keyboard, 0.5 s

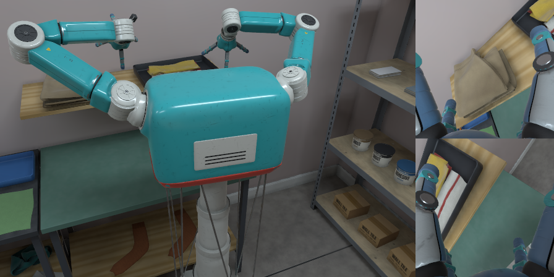R 72 518 1441, -7 79 60, 9 61 -79, 126, tips 0 -73 123, 96 0 109, 0 73 123, -90 0 114. L -346 434 1326, -33 44 83, 93 -1 37, 126, tips 0 73 123, 96 0 108, 0 -73 123, -96 0 108. Base. Camera 1858, 0 55 83, 100 0 0

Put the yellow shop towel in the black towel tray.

esc
